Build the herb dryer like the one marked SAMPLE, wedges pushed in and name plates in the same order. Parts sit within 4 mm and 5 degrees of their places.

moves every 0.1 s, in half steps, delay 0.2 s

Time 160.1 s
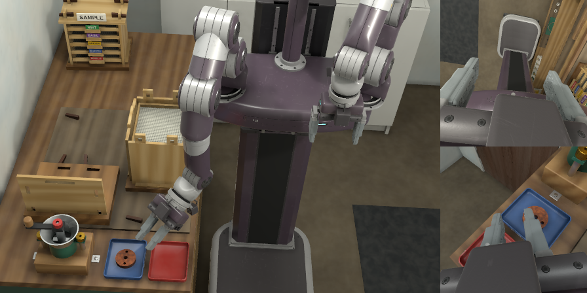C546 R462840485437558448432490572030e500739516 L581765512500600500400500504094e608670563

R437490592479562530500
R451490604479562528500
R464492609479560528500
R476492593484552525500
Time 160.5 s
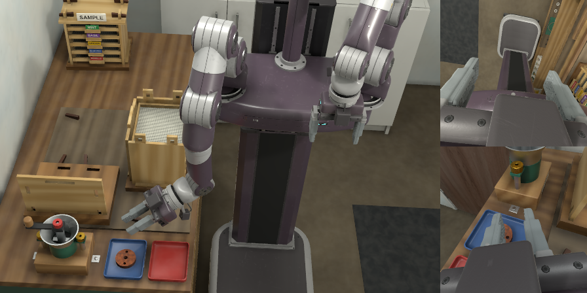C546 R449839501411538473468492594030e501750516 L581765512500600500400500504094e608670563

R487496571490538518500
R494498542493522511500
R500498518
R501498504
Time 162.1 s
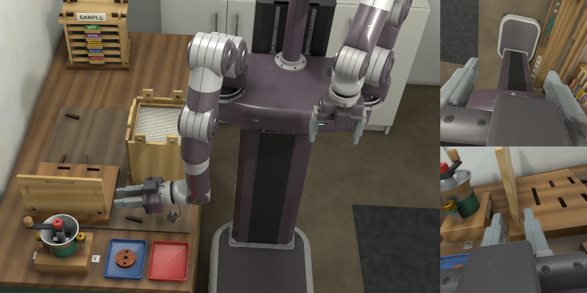C546 R440839519402521502502501600030e497758517 L581765512500600500400500504094e608670563

R463508501
R471504501
R479502503
R483502502
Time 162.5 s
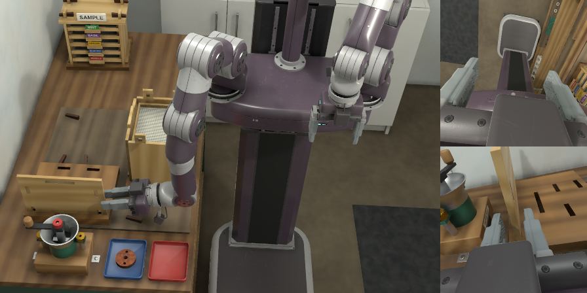C546 R432841519402521502502501600030e490760519 L581765512500600500400500504094e608670563

R489500502500502500500
hold
R502498500500500500500
R504498501500498500470
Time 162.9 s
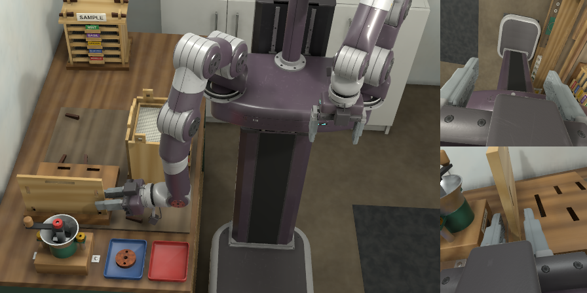C546 R429841519402521503503501600030e487761520 L581765512500600500400500504094e608670563

hold
R500498502
hold
hold
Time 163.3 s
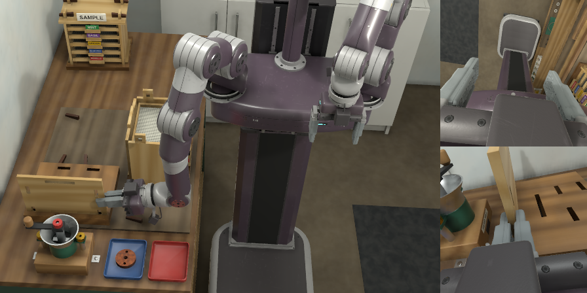C546 R429841519402521502502501600009e487761520 L581765512500600500400500504094e608670563

hold
R502480500
R502460500
R501442502501502502500
R503432503507502504500
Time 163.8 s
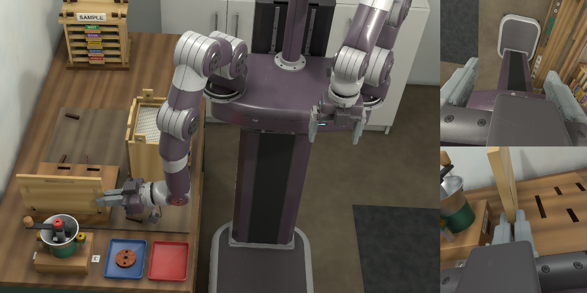C546 R429838519403522502502501600009e487756520 L580765512500600500400500504094e608670563

R506414501518500502500
R510400502531500501500
R513392505545504500500
R517392508556508499500
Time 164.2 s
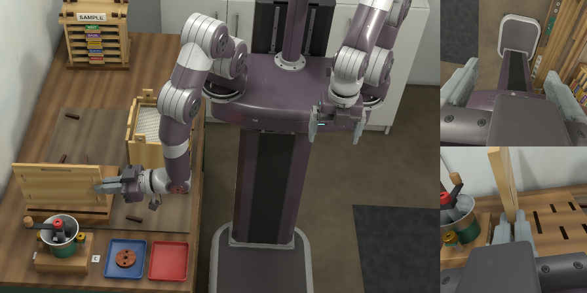C546 R430821519403523504502488599009e489739520 L581765512500600500400500504094e608670563

R522410513561514492500
R526432519564520488500
R528454521565526486500
R530466521565528485500
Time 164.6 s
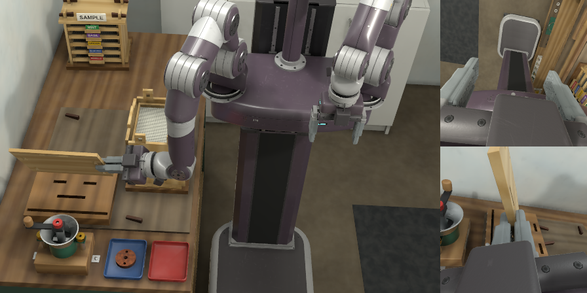C546 R435803522406524524508447585009e494721518 L581765513500600500400500504094e608670563

R529470523566528483500
R531470526564528482500
R534474529560534481500
R540476532556540480500e490528479 Le500498500
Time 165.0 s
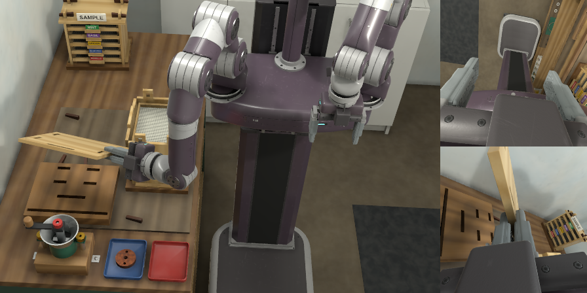C546 R440796527417517553513414549009e495720512 L581765512500600500400500504094e608670563

R543484537546548480500
R547492544533556481500
R551500547522564485500
R554504550515568487500
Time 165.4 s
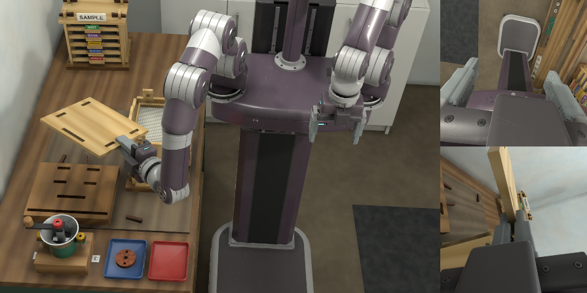C546 R449793535443506582509401514009e491725508 L581765512500600500400500504094e608670563

R555508548511568488500
R553510545509568490500
R550520542508562492500
R540528538506554493500
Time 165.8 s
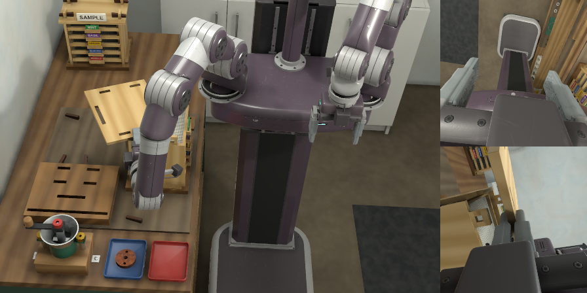C546 R460794544491502600503400502009e479730509 L581765512500600500400500504094e608670563

R530532532503540497500
R519530525502526499500
R509518514
R505504505502502500500
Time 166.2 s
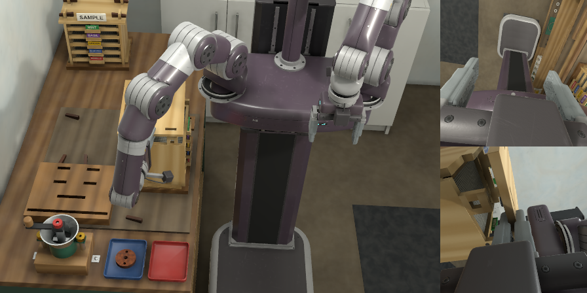C546 R466801551522500597500400500009e470738514 L580765512500600500400500504094e608670563

hold
hold
hold
hold
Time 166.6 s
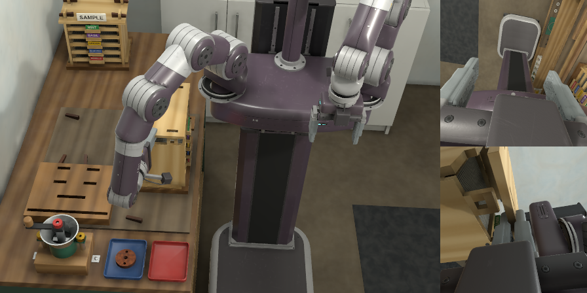C546 R467802551523500597501400500009e470739514 L581765512500600500400500504094e608670563

R502502500504500501500
R502506500506502501500
hold
hold
hold
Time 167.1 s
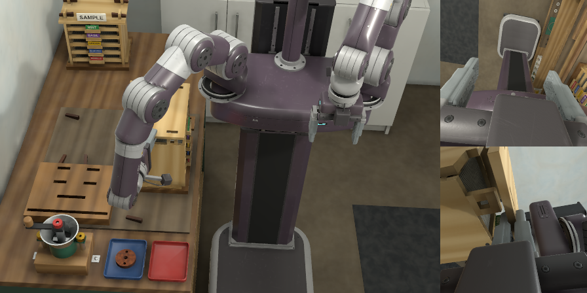C546 R467803551524498597501400498009e469741514 L581765512500600500400500504094e608670563

hold
hold
R503496503
R503496503502500499500
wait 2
R502500500
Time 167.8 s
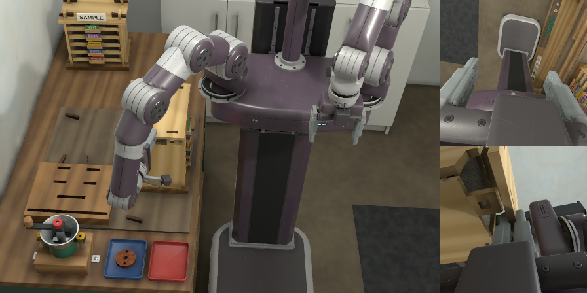C546 R467803551524498597500400497009e469741514 L581765512500600500400500504094e608670563

R502504500
R501506502
R501508502
R503508503
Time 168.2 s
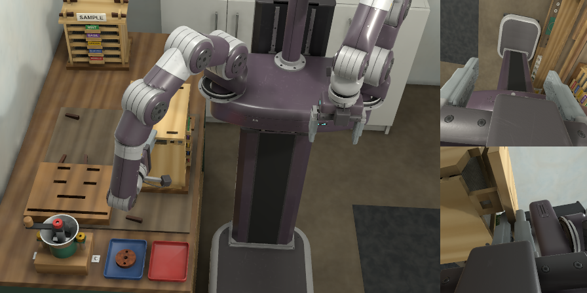C546 R467804551524498597500400497009e469742514 L581765512500600500400500504094e608670563

R503508503
R503508503
R504508501
R504508501
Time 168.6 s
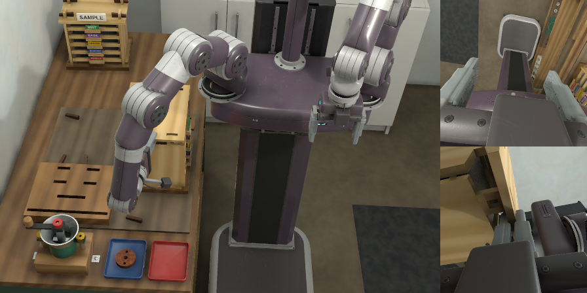C546 R466806551524497597500400497009e469744514 L581765512500600500400500504094e608670563

R503508503
R501506502498502501500
R502502500496502501500
R504500501494500501500
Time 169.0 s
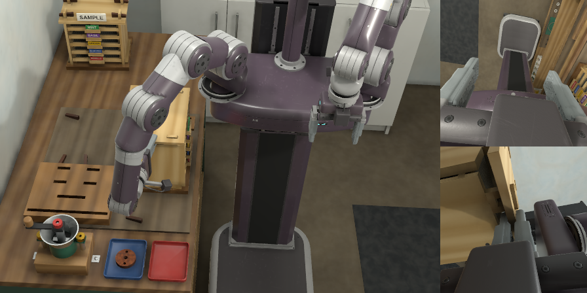C546 R466808551524498597500400497009e469746514 L581765512500600500400500504094e608670563

R503500503494500501500
hold
R504498501500500500500
hold
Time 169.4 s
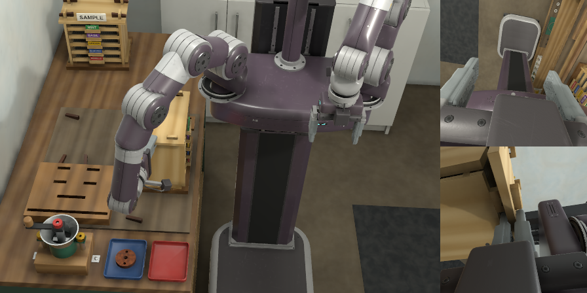C546 R466809551524503597501400503009e469744514 L581765512500600500400500504094e608670563

hold
hold
R502496500500500500510
R502496500500500500508
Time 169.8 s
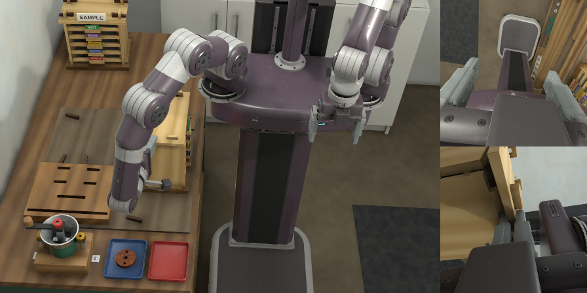C546 R467809551524503597501400503009e469744514 L581765512500600500400500504094e608670563

R502498500
R502498499
R502496492
R501498486
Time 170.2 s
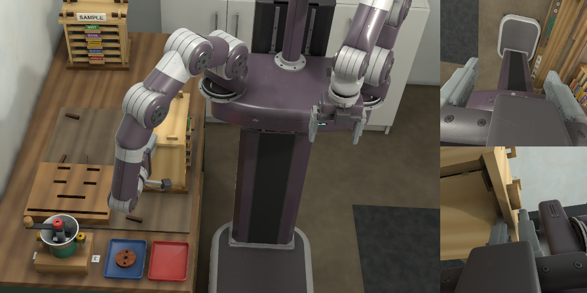C546 R467809551524503597501400503017e469744514 L581765513500600500400500504094e608670563

R503504488
R501512494
R500514498
R501512494
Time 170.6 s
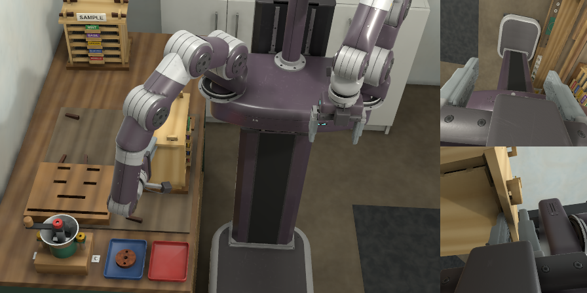C546 R466810549524503597501400503017e469746513 L581765512500600500400500504094e608670563

R501506478
R502498464
R501482461
R501462469
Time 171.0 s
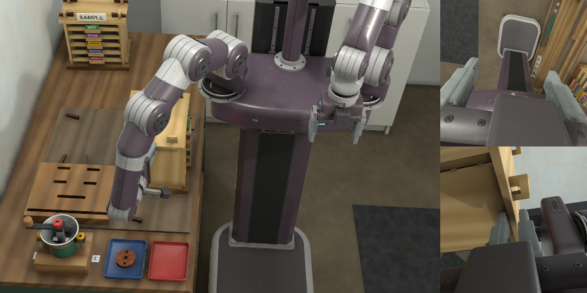C546 R466812544524503597501400503017e470749511 L581765513500600500400500504094e608670563

R502434482
R502410490
R501400494
R503402495
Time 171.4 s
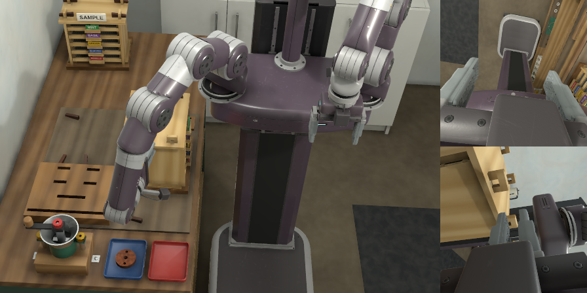C546 R466799539524503597501400503017e472738510 L581765512500600500400500504094e608670563

R503424497
R503448497
R500472498
hold
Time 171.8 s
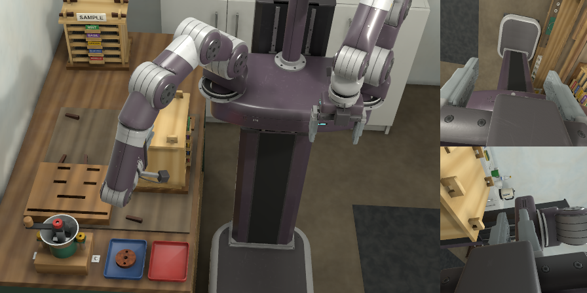C546 R466783538524503597501400503017e474725512 L581765512500600500400500504094e608670563

R501498502
hold
hold
hold
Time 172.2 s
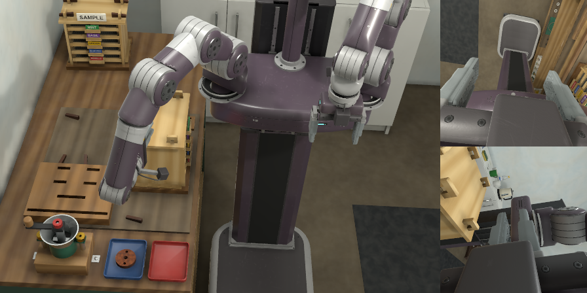C546 R466782538524503597501400503017e474724512 L581765512500600500400500504094e608670563

B497500500
B487500500
B473500500
B459500501
B448501501
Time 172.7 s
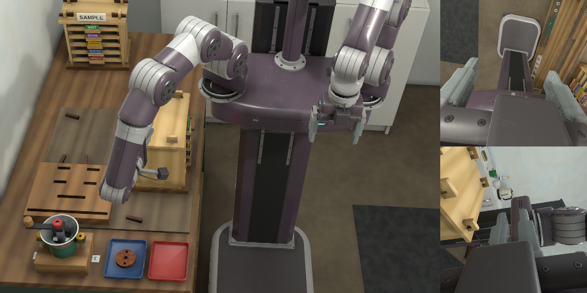C546 R466783539524502597501400502017e474724517 L581766514500600501400500504094e608670569

B441501501
B438500500
B439500500
B443500500
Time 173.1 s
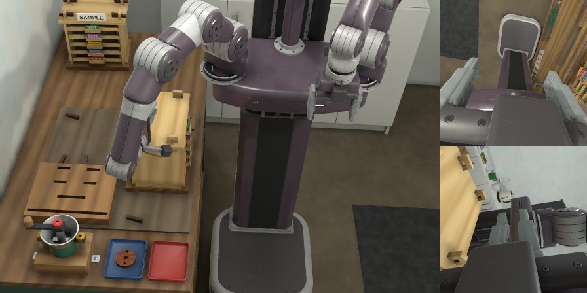C546 R467782564524503597501400503017e476724541 L582765539500600500400500503094e609670593

B451501501
B462500501
B476500500
B490500500
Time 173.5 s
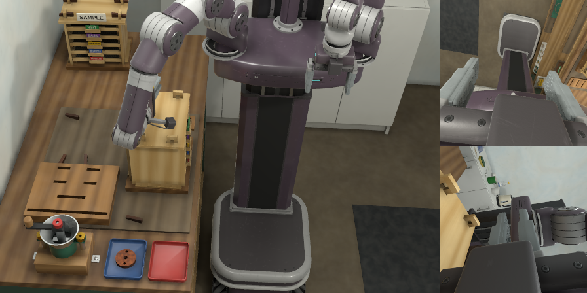C546 R468782587523503597501400503017e476724562 L583765562500600500400500503094e610670614

hold
hold
hold
hold
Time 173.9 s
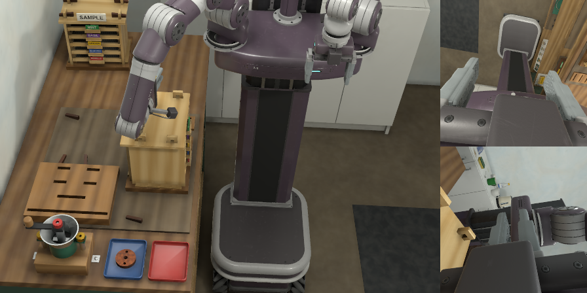C546 R468782590523503597501400503017e477724564 L583765565500600500400500503094e610670616

hold
hold
hold
hold
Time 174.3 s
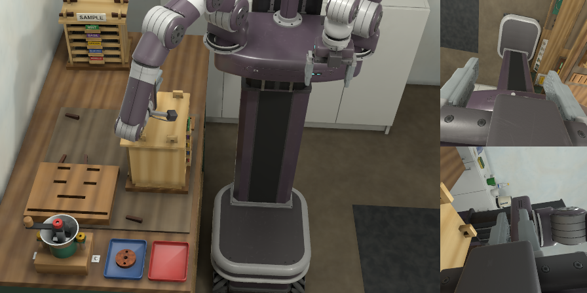C546 R468782590523503597501400503017e477724564 L583765566500600500400500503094e610670616

hold
hold
hold
R497502505496498501500
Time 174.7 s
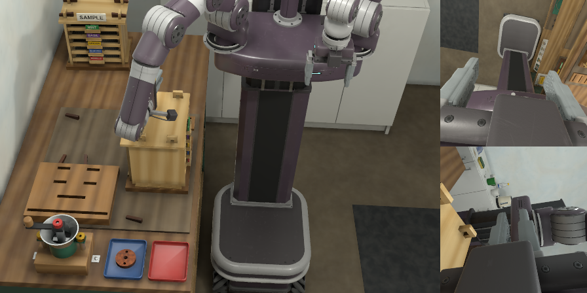C546 R468783590523503597501400503017e477724564 L583765565500600500400500503094e610670616

R490506508491496504500
R480512507486494509500
R469518509478490513500
R457524508472486516500e494466507 Le500502500
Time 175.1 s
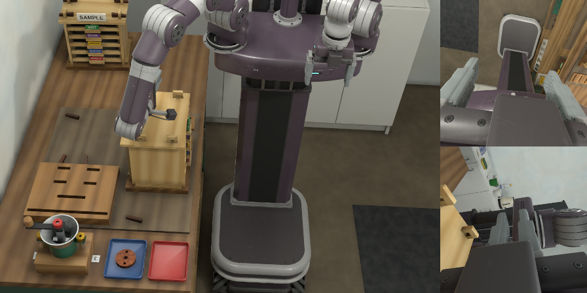C546 R467784591522507597503400507017e476723565 L583765565500600500400500503094e610670616

R447528506467482517500e496462509
R436530501461478517500e494456515 Le500502500
R425530494454474520500e497448522 Le500504500
R415528484449470523500e500442527 Le501504502
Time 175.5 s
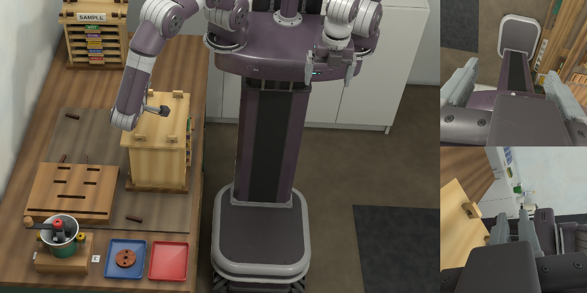C546 R456789592509529595512405528017e475715568 L583765565500600500400500503094e610670616

R410522470445468524500e503438532 Le501504502
R407512457441464523500e506434536 Le498498500
R407500443438458520500e510430544 Le499498498
R415488426434454519500e516428547 Le500500500
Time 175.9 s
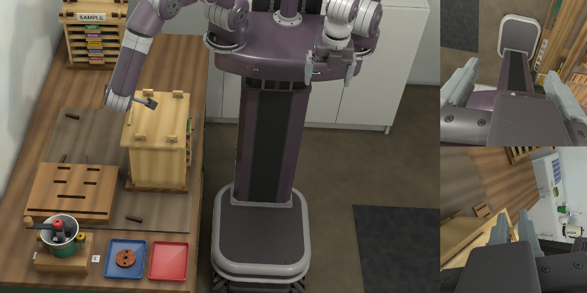C546 R438795587484561577515424564017e475703574 L583765565500600500400500503094e610671617

R430474413432452517500e522432553
R449454403433448515500e527430558 Le500502500
R473438397432444510500e535432562
R503424392433438506500e538436563 Le500502500
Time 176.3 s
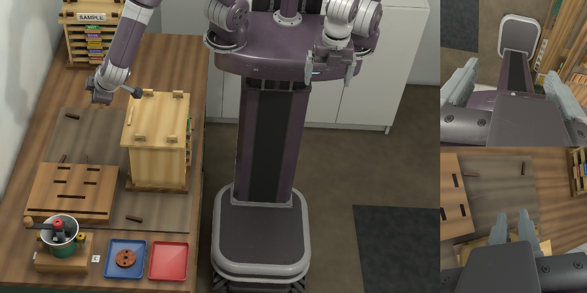C546 R421793571456584532496463593017e479689584 L583765565500600500400500503094e610671616

R534414383439424504500e542446557
R568424370458404504500e536464537
R587452371482392508500e519486507
R597492387505388512500
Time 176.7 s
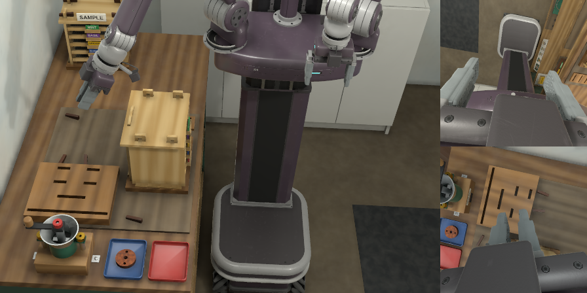C546 R423778547453583470450503587017e487678595 L583765566500600500400500503094e610671616

R592514409517392516500
R590524433522394518500
R590530458525400516500
R583532481527406515500
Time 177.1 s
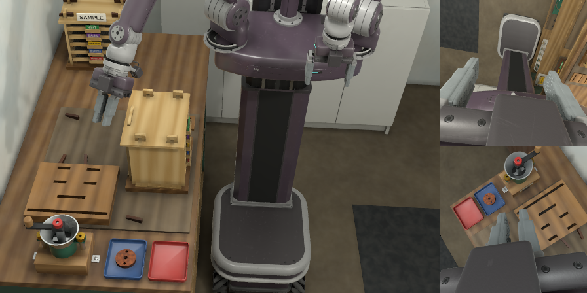C546 R442776525481583447403494525017e487679590 L583765565500600500400500503094e610671616

R572534499531412516500
R557534512531418516500
R540530520531426516500
R526526527531434518500
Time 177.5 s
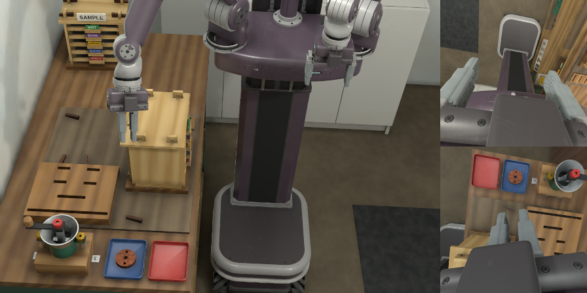C546 R458784522503592461411485457017e487683582 L583765565500600500400500503094e610671616

R514522528529442517500
R504516526527450517500
R496512524525458516500e506516485
R493506521521466513500e505514487 Le499494498
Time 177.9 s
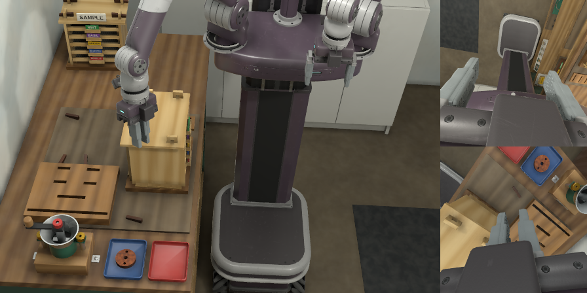C546 R462789527504599485442490419017e488685577 L583765565500600500400500503094e610671616

R492504517518472512500e507510487
R493500511512480509500e505504489
R496500507509486506500e504504493
R499498504e503502497
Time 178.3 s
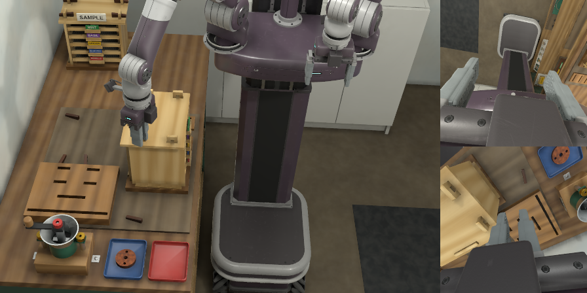C546 R461791531497600499464498407017e489687575 L583765565500600500400500503094e610670616

Re502500499
hold
R501498502
hold
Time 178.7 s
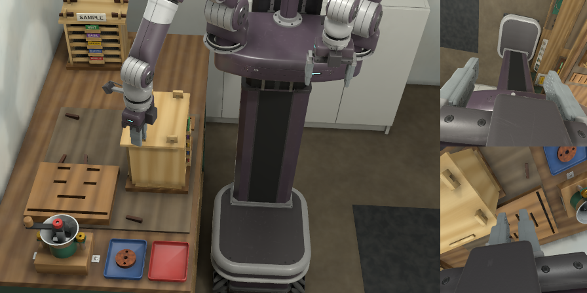C546 R460791531495600502468500405017e489688574 L583765565500600500400500503094e610670616

hold
R500514498500500500503
R501536494
R500562490
R500584484
R497604479
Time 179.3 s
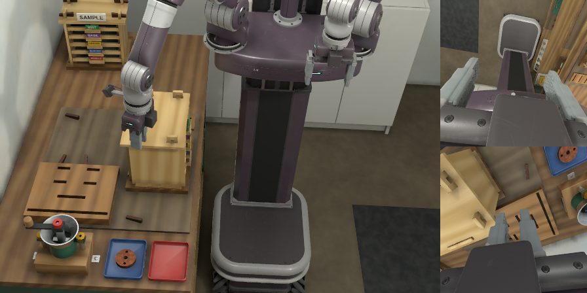C546 R460797530495600502468500405020e487692570 L583765565500600500400500503094e610670616

R497616477
R497622477498500501500
R500622475
R499620477
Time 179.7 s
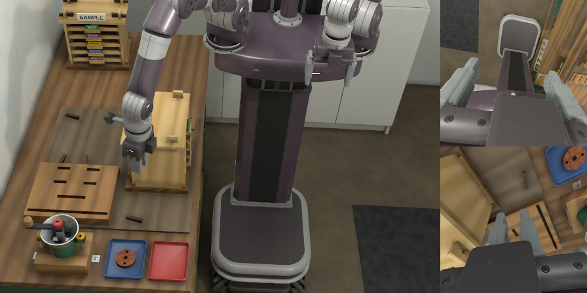C546 R459819525495600503468501405020e482710559 L583765565500600500400500503094e610670616

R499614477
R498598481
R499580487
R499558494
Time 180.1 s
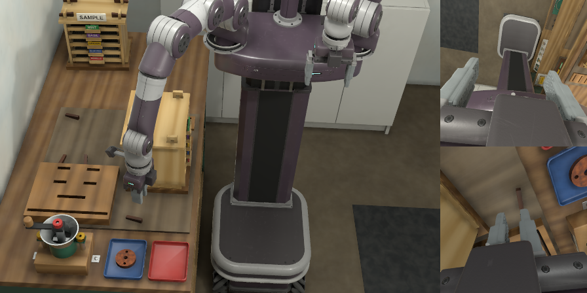C546 R459845520495600503469501405020e479732552 L583765565500600500400500503094e610670616

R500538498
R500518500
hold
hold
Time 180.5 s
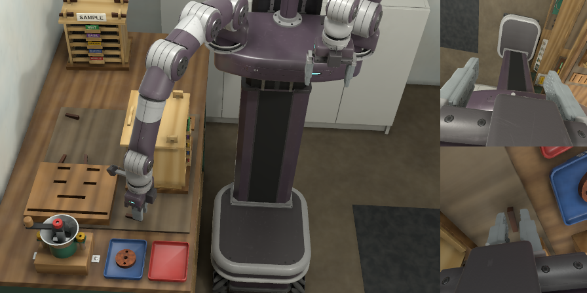C546 R458856518495600502469501405020e479741551 L583765565500600500400500503094e610670616

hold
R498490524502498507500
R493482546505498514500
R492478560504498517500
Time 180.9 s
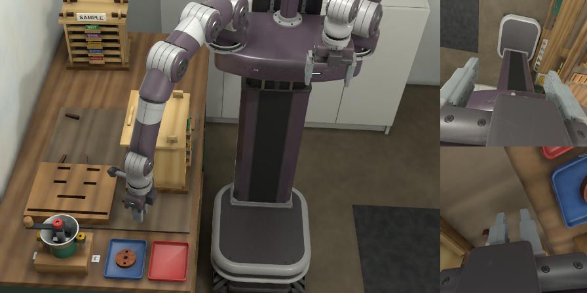C546 R458856519494600502469500405020e479740551 L583765565500600500400500503094e610670616

R491484562504498517500
R493502546504498511500
R494518523502500507500
R496518507
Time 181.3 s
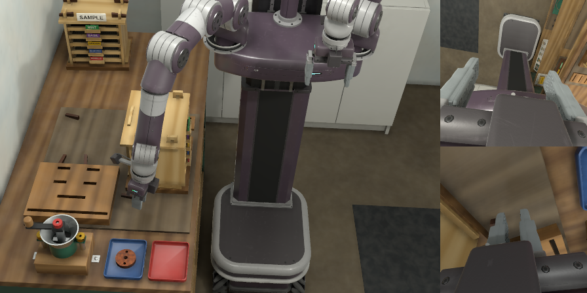C546 R456853530483598504470499404020e479734553 L583765565500600500400500503094e610670616

hold
hold
hold
R497486514513496491500
